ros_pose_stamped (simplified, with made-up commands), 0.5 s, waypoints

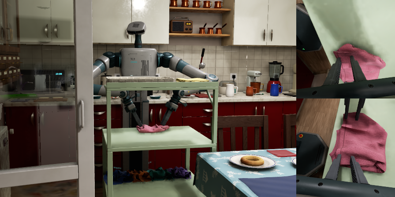R 498 -61 836, -1 45 -89, 100 1 0, 30. L 498 107 836, 0 -45 -89, 100 0 0, 30. Base. Camera 2793 -467 1301, -97 20 -12, 20 98 1
right_pose: {position: {x: 0.4977, y: -0.0613, z: 0.8355}, orientation: {x: -0.685, y: -0.690, z: -0.163, w: 0.167}}
right_gripper: {position: 0.0298}
left_pose: {position: {x: 0.4979, y: 0.1072, z: 0.8357}, orientation: {x: 0.687, y: 0.688, z: -0.165, w: 0.165}}
left_gripper: {position: 0.0298}
base: {forward: 0.0000, left: 0.0000, turn_left: 0.000}

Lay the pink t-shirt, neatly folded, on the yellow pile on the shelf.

right_pose: {position: {x: 0.4974, y: -0.0624, z: 0.8304}, orientation: {x: -0.686, y: -0.688, z: -0.168, w: 0.167}}
left_pose: {position: {x: 0.4965, y: 0.1079, z: 0.8284}, orientation: {x: 0.687, y: 0.688, z: -0.165, w: 0.166}}
